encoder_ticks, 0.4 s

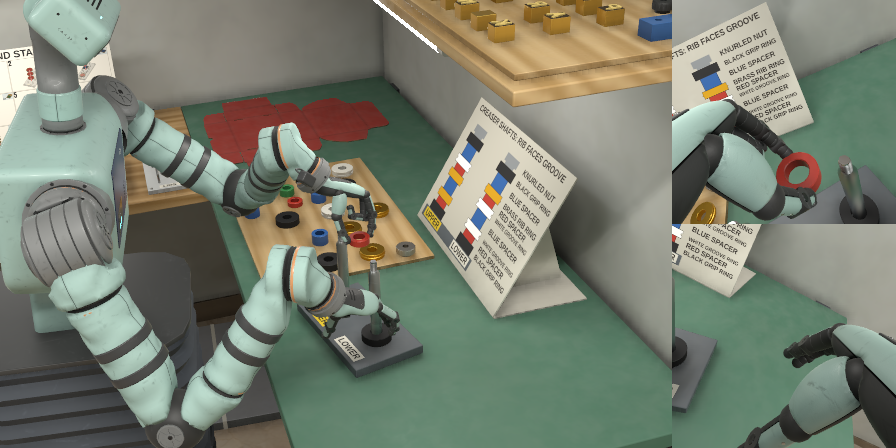R joints 21 13 11 129 78 -131 69, 440 -221 967, 0 35 -94, 100 0 0, 81, tips 13 -10 103, 18 89 104, 3 90 105. L joints 51 10 -35 113 61 -139 133, 480 -14 1013, 12 -35 -93, -95 -32 0, 20, tips 12 -15 104, 12 -58 105, 5 -37 53. Torso joints 271. Base. Camera 293 -1304 1765, 10 87 -49, 99 -15 -6
2281,2199,2173,3515,2930,559,2827,81,13,-10,103,18,89,104,3,90,105,2626,2167,1648,3338,2748,472,3557,20,12,-15,104,12,-58,105,5,-37,53,271,0,0,2048

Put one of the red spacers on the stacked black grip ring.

2283,2201,2173,3516,2932,557,2830,81,13,-10,103,18,89,104,3,90,105,2692,2185,1588,3272,2740,567,3587,5,14,-28,102,14,-45,102,5,-37,53,271,0,0,2048
